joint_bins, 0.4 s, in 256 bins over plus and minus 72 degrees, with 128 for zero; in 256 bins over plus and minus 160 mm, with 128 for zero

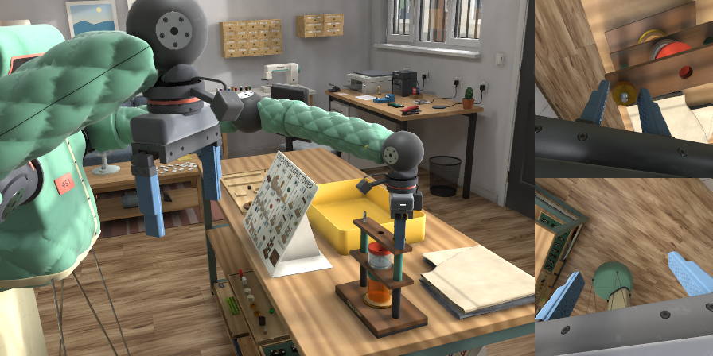R joints 147 81 -118 101 -76 116 -133, 587 -654 520, 0 0 -100, -43 -90 0, 110. L joints 97 -2 -101 48 -77 85 39, 968 -181 234, 0 0 -100, 18 98 0, 38. Torso joints 649. Base. Camera 707 -1216 742, -3 95 -32, 100 2 -5

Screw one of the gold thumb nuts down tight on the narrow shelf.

128 128 128 128 128 128 128 255 129 128 125 128 131 127 207 88 128 128 128 128
